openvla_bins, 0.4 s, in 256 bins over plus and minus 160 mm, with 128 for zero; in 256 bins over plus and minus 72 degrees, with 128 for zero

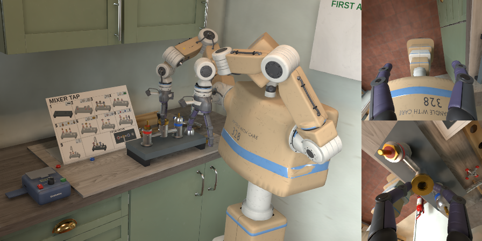R -78 -4 1914, -5 93 36, 10 -35 93, 42, tips 0 -28 146, 0 30 146. L 66 50 1452, -5 93 35, -47 -34 82, 126, tips 0 75 146, 0 -74 147. Base. Camera 864, 6 -93 -35

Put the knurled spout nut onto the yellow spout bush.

128 128 129 129 119 125 103 128 104 135 128 161 139 128 128 128 128 128 128 255 128 128 128 128 128 128 128 128 128
